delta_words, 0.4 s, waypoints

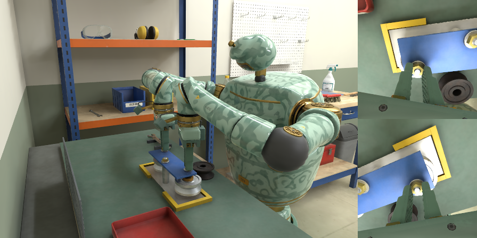R -50 328 867, 2 100 0, -29 1 96, 16. L 27 329 716, 0 100 -1, -11 1 99, 16. Base. Camera 446, 0 26 97, 100 0 0

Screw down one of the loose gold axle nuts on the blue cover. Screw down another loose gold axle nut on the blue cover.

R left 3 cw 32 close 16 L right 0 cw 32 close 16 B500500500
